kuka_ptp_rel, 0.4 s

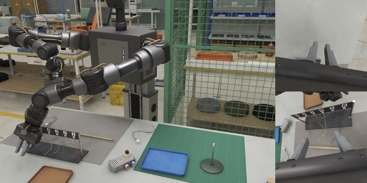R joints 104 39 -110 143 -49 -34 -21, 444 -123 1004, 45 46 -76, 46 -85 -24, 70. L joints 81 -13 -105 42 -47 -9 -14, 686 -110 854, 42 -28 -86, 26 -88 41, 20. Torso joints 745. Base. Camera 1154 894 1537, -75 -54 -38, -58 82 -3

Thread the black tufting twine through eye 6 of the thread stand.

R: PTP_REL {A1 0.02, A2 0.05, A3 0.01, A4 0.02, A5 0.01, A6 0.04, A7 -0.02}
L: PTP_REL {A1 5.74, A2 1.16, A3 3.57, A4 2.67, A5 -6.70, A6 4.09, A7 1.59}
L: GRIP(68.0)
